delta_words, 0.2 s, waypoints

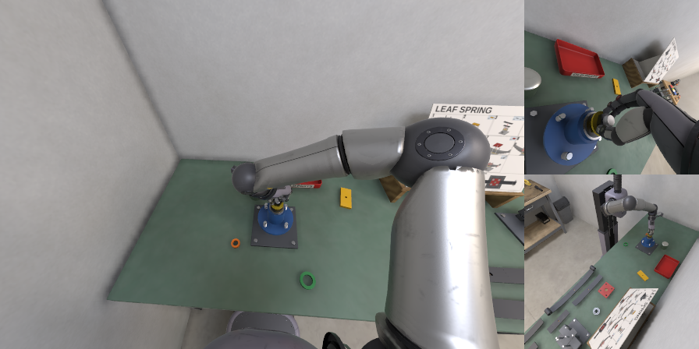R 47 468 304, 0 100 0, 87 0 50, 20, tips 13 23 104, 20 55 105, 5 56 105, -8 36 47. Base. Head 4 49. Camera 646, 0 75 66, 100 0 0

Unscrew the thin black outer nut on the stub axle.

R near 2 ccw 38 close 15t499525490i498487495m499487494r500499501 B500500500
